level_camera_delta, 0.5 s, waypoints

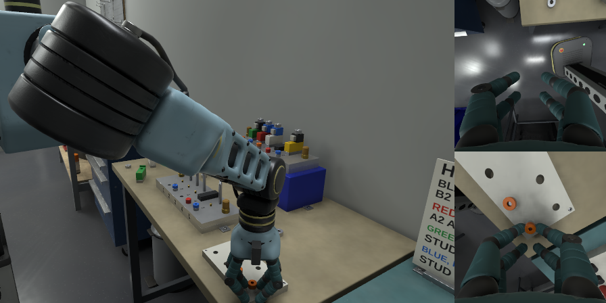R 55 402 458, 0 100 0, 100 0 -7, 13, tips 19 -14 132, 19 15 132, -19 12 130, -19 -12 130. L -550 257 1121, 0 100 0, 46 0 -89, 32, tips 19 24 131, 19 -24 131, -19 -24 131, -19 24 131. Base. Camera 1288, 1 30 95, 100 -2 0

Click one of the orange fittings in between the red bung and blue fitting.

R499482502500501500487t500507497i500490496m500494497r500506497 L500500500500500500501t500500500i500500500m500500500r500500500 B500500500
